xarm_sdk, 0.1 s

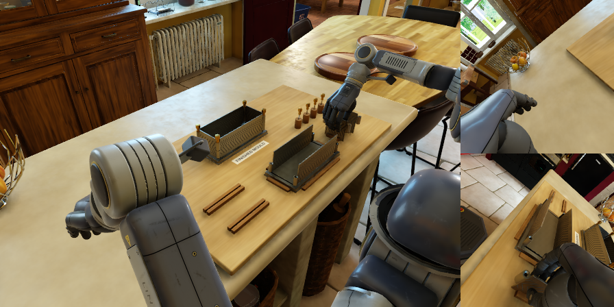R 445 -425 73, 0 0 -100, 10 99 0, 14, tips 15 35 123, 21 62 125, 4 65 125, -13 64 121, -28 66 109. L 419 402 269, 0 0 -100, -100 0 0, 96, tips 15 12 123, 21 -106 124, 4 -106 125, -13 -107 122, -28 -104 102. Base. Camera 81 538 677, 54 -60 -60, -75 -66 -1
right.set_servo_cartesian([444.7, -424.6, 73.4, 179.8, 0.0, 174.2])
right.set_gripper_position(123)
right.move_thumb(15.2, 34.9, 123.1)
right.move_index(20.6, 62.4, 125.1)
right.move_middle(3.7, 65.1, 124.8)
right.move_ring(-12.6, 64.2, 121.5)
right.move_little(-27.7, 66.2, 108.8)
left.set_servo_cartesian([419.5, 402.1, 269.2, 179.8, 0.1, -90.0])
left.set_gripper_position(850)
left.move_thumb(15.0, 12.0, 123.1)
left.move_index(21.1, -105.6, 124.2)
left.move_middle(4.0, -106.2, 125.3)
left.move_ring(-12.5, -106.9, 121.5)
left.move_little(-28.1, -104.4, 102.2)
base.move(0.0, 0.0, 0.0)

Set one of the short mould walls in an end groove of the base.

right.set_servo_cartesian([444.6, -424.4, 67.8, 179.8, 0.1, 174.2])
right.set_gripper_position(141)
right.move_thumb(15.6, 31.6, 123.6)
right.move_index(20.6, 63.2, 125.2)
right.move_middle(3.7, 65.0, 124.8)
right.move_ring(-12.6, 63.9, 121.5)
right.move_little(-27.7, 66.0, 108.8)
left.set_servo_cartesian([419.4, 402.3, 269.1, 179.9, 0.0, -90.0])
base.move(-0.1, 0.0, 0.0)
